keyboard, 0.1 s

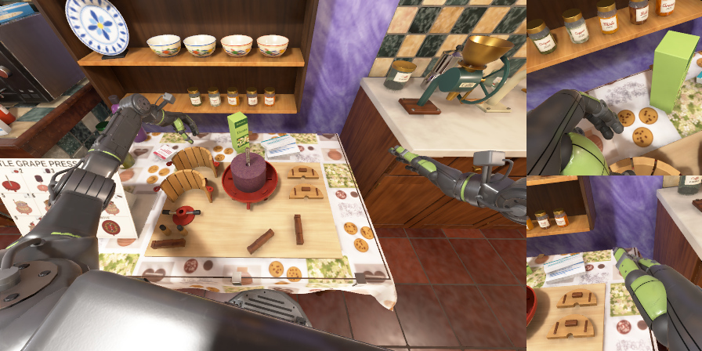R 331 389 298, -63 74 22, 32 -1 95, 28, tips 55 104 74, 26 141 100, 5 154 102, -18 145 97, -40 123 85. L -286 487 596, 43 90 -10, -2 -10 -99, 43, tips 15 -14 125, 23 -71 126, 6 -72 125, -10 -40 66, -22 -39 60. Base. Camera 674, 0 78 62, 100 0 0

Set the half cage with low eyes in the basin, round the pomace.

L> f8 s1 x12 thumb 0 -5 0 index 0 2 0 middle 0 3 0
